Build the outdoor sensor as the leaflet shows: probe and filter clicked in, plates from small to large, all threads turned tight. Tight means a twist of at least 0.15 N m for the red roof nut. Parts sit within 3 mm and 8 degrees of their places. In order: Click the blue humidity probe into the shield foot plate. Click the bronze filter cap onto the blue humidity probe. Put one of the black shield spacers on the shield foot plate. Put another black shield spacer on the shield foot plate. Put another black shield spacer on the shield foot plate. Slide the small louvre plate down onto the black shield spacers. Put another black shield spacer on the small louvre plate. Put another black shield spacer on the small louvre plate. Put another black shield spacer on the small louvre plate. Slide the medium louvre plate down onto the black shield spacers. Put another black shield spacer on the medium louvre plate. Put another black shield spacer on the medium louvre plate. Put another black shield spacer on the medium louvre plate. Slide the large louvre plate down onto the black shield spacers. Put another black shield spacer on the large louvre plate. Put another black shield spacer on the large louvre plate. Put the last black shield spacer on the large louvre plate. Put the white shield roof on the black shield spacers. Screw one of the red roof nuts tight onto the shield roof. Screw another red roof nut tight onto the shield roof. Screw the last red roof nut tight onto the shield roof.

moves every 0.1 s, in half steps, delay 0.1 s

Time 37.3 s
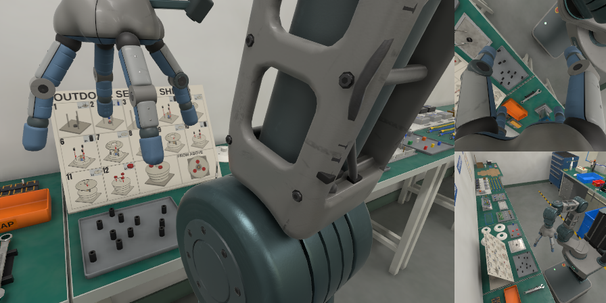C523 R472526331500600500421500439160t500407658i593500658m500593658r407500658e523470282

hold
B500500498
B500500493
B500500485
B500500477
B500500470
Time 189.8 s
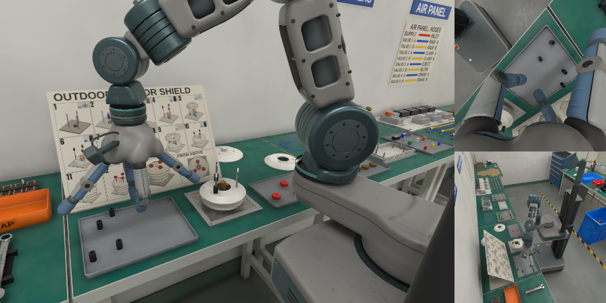C523 R459576361500600500449500586026t500478657i624500638m500523657r376500638e524474364

R463566468501516502500
R483562484
R497542497
R501518502
R503504501
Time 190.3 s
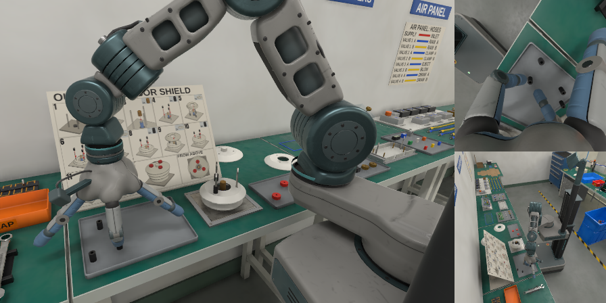C523 R453590355500600500457500590026t500478657i624500638m500523657r376500638e510481360

hold
hold
R500512500t500505500m500496500
R500524500
R500526500t500505500m500496500
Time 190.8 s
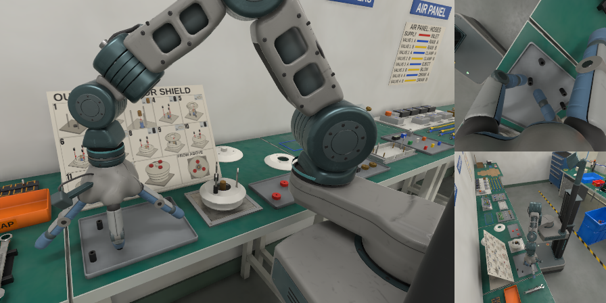C523 R453591356500600500457500590024t500478657i624500638m500522657r376500638e510481360

R500520500t500505500m500496500
R500512500t500505500m500496500
Rt500505500m500496500
Rt500505500m500496500
R503496501t500505500m500496500
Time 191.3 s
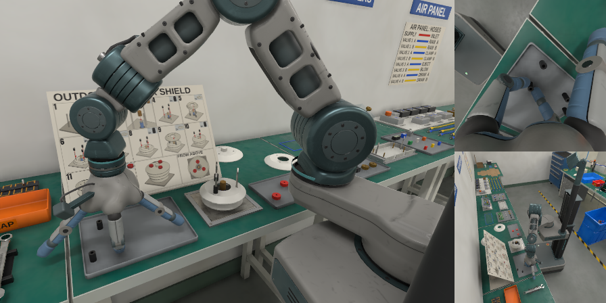C523 R453596356500600500457500590009t500487658i624500638m500516657r376500638e507483360

R503478501t500502498m500497498
R503458503t500505496i498500502m500490494r502500502
R519452515500502500500t500508494i494500505m500485491r506500505
R539458532t500509495i493500506r507500506
R558462547i493500506r507500506
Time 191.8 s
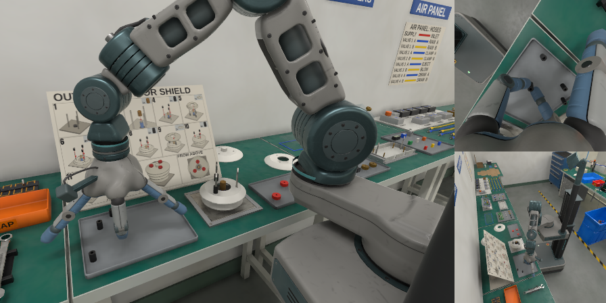C523 R456588358499600500458500591006t500489657i621500641m500514656r379500641e512480361

R570464558499502498500i493500505r507500505
R576466562499504498500i493500505r507500505
R575466560i493500505r507500505
R575464560500502500500i493500505r507500505
R575464560i493500505r507500505
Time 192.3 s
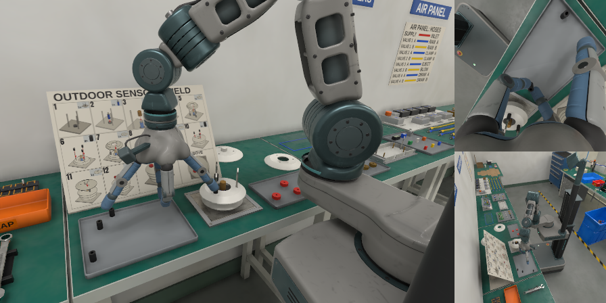C523 R475578373499600500459500591006t500489656i611500649m500514656r389500649e532472369

R576466562499502498500
R575466560499504498500i499500501r501500501
R575466560i503500498r497500498
R575464560
R575466560501502497500
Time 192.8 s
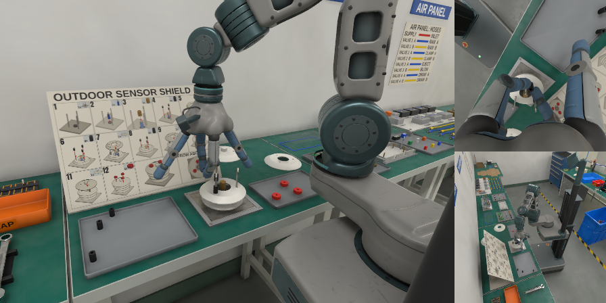C523 R495569389499600500461500592006t500489656i607500652m500514656r393500652e555469373

R573468559501504497500
R562484552
R548504540
R526526523
R511536509
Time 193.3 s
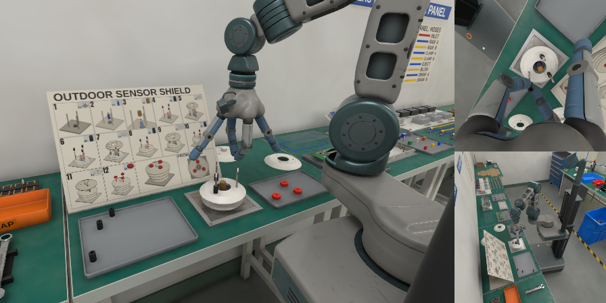C523 R511565402500600500463500593006t500489656i609500651m500514656r391500651e570468373

R503526501500502500500
R500510500
hold
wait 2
R499502498
R499506498
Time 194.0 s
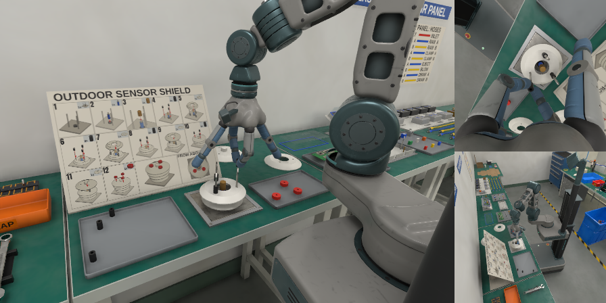C523 R512570403500600500464500593006t500489656i609500651m500514656r391500651e568468375

R499508498
R500508500
R500508500
R500508500
hold
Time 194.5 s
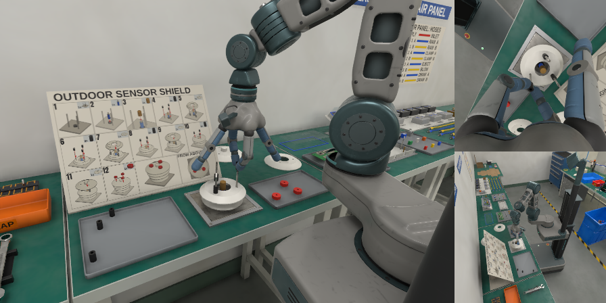C523 R512572403500600500464500593006t500489656i609500651m500514656r391500651e567468375

hold
hold
R500516500
R500534500
R500546500
R500550500
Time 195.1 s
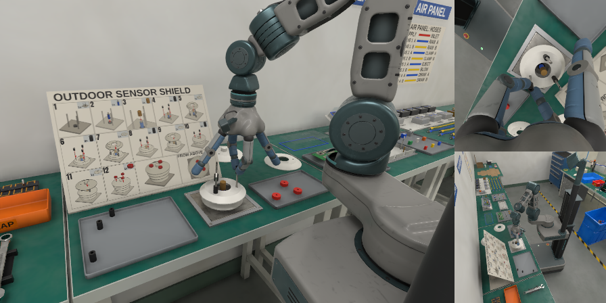C523 R512576403500600500464500593006t500489656i609500651m500514656r391500651e565469376

R502540499
R500524500
R500512500
R500504500
hold
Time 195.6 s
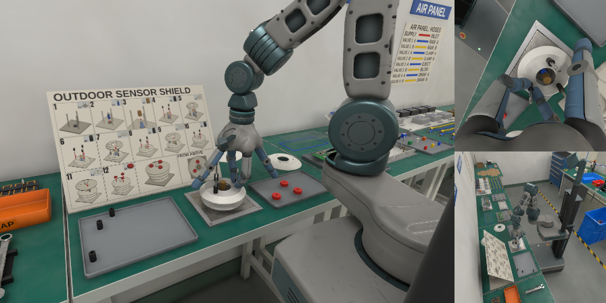C523 R512584403500600500464500593006t500489656i609500651m500514656r391500651e559469379

hold
Rt500504498m500493496
Rt500501500m500501500
Rt500498500m500502500
Rt500496500m500504500
Rt500490500i504500497m500507500r496500497
Rt500490500i507500495m500507500r493500495
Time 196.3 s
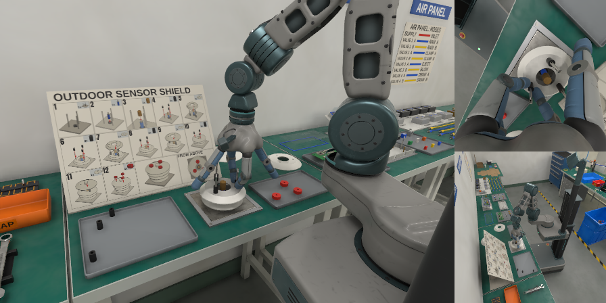C523 R512584403500600500464500593011t500487657i609500651m500517657r391500651e559469379

Rt500493501m500504501
Ri506500495r494500495
Ri506500495r494500495
R500498500i507500494r493500494
R500486500i507500494r493500494
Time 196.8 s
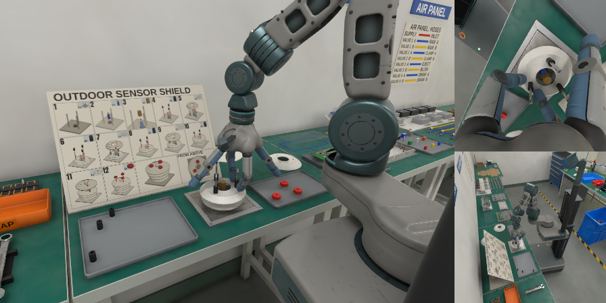C523 R512584403500600500464500593026t500477658i617500645m500523658r383500645e559469379

R500464500
R502440499i503500497r497500497
R503422501e552498484
R509432514500504500500
R523464535499508498500
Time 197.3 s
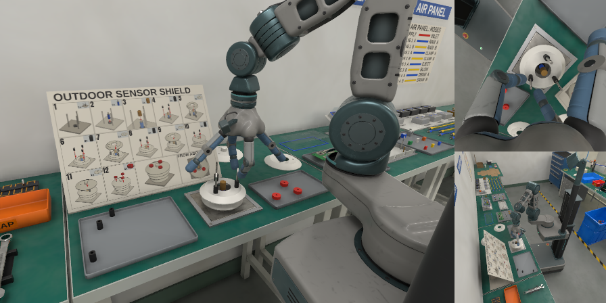C523 R512573403499600500464500593026t500477658i623500639m500522658r377500639e567469376

R536496556499514498500
R548516573500520500500
R557526581500522500500
R560530584500522500500
R558530585500522500500
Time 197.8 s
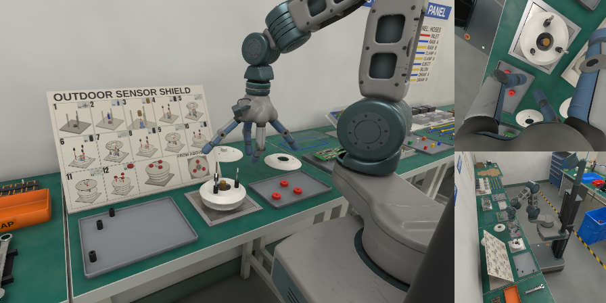C523 R523571418500600500477500597026t500477658i624500638m500522658r376500638e571469379

R558528585502524499500
R557528583502524499500
R557528583502522499500
R560530584502522499500
R558530585502522499500
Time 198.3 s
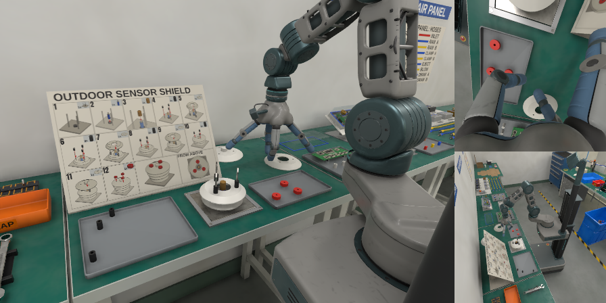C523 R538579440500600499498501600026t500477658i624500638m500522658r376500638e570471392

R555528581502522499500
R553528576502520499500
R541530558500516500500
R523536533
R508530512502504499500
